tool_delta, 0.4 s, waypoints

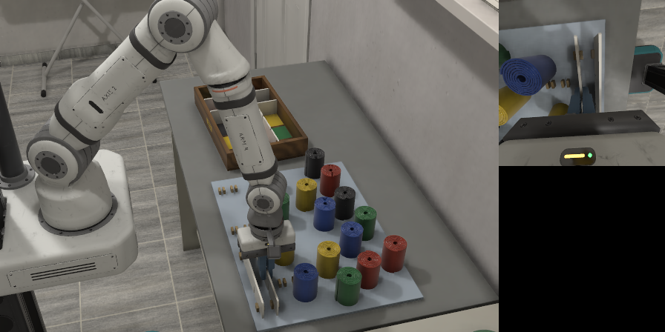R 24 983 927, 0 100 0, -97 0 -23, 3. Base. Camera 1804, -1 60 80, 100 1 0

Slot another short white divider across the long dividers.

R491499444500500504497
